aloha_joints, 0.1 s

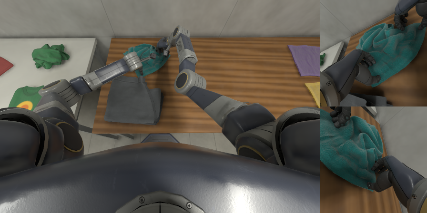R joints -19 62 39 25 -5 -52 -66, 710 -23 818, 17 -10 -98, 58 81 2, 41, tips 15 18 125, 21 73 126, 4 74 125, -13 74 121, -28 76 109. L joints 34 57 -92 83 21 -70 83, 573 127 817, 5 -10 -99, -94 -35 -1, 41, tips 15 -18 125, 21 -74 125, 4 -74 125, -13 -74 122, -28 -76 109. Torso joints 580. Base. Head 0 69. Camera 88 0 1415, 36 0 -93, 0 -100 0
[0.590, 1.002, -1.614, 1.456, 0.374, -1.222, 1.441, 0.43, 0.015, -0.018, 0.125, 0.021, -0.074, 0.125, 0.004, -0.074, 0.125, -0.013, -0.074, 0.122, -0.028, -0.076, 0.109, -0.336, 1.083, 0.678, 0.434, -0.093, -0.909, -1.149, 0.43, 0.015, 0.018, 0.125, 0.021, 0.073, 0.126, 0.004, 0.074, 0.125, -0.013, 0.074, 0.121, -0.028, 0.076, 0.109, 0.580, 0.000, 0.000, 0.000, -0.001, 1.201]

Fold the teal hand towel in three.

[0.588, 0.997, -1.617, 1.448, 0.372, -1.216, 1.442, 0.23, 0.015, -0.023, 0.125, 0.021, -0.070, 0.125, 0.004, -0.070, 0.125, -0.013, -0.069, 0.122, -0.028, -0.072, 0.109, -0.330, 1.085, 0.678, 0.417, -0.095, -0.900, -1.150, 0.32, 0.015, 0.023, 0.125, 0.021, 0.068, 0.125, 0.004, 0.069, 0.125, -0.013, 0.069, 0.121, -0.027, 0.070, 0.109, 0.580, 0.000, 0.000, 0.000, 0.000, 1.199]
